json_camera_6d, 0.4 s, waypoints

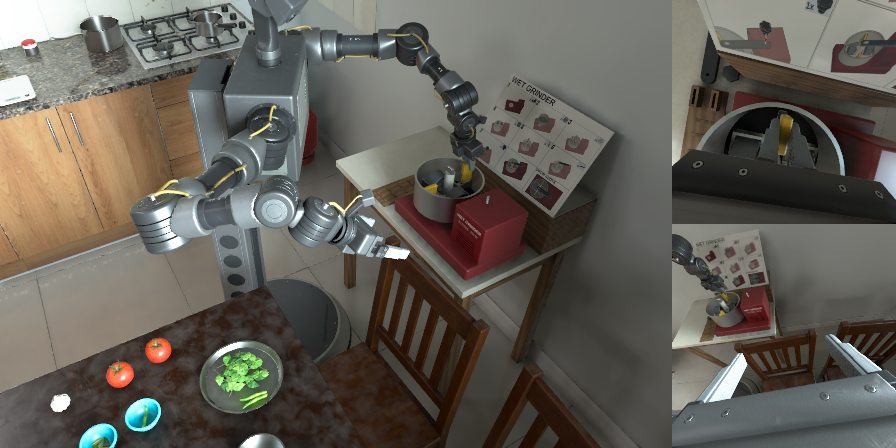R 103 29 1174, 70 15 70, 54 52 -66, 110. L 443 -197 1846, 28 60 75, 49 58 -65, 13. Base. Camera 1314, -1 -74 -67
{"right": {"position": [0.103, 0.029, 1.174], "rotation": [0.465, -0.838, -0.284, 0.541, 0.523, -0.658], "gripper": 0.110}, "left": {"position": [0.443, -0.197, 1.846], "rotation": [0.826, -0.549, 0.128, 0.488, 0.584, -0.649], "gripper": 0.013}, "base": [0.000, 0.000, 0.000]}

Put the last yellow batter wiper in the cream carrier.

{"right": {"position": [0.104, 0.029, 1.174], "rotation": [0.466, -0.838, -0.284, 0.542, 0.523, -0.658], "gripper": 0.110}, "left": {"position": [0.442, -0.189, 1.854], "rotation": [0.826, -0.550, 0.128, 0.489, 0.584, -0.648], "gripper": 0.000}, "base": [0.000, 0.000, 0.000]}
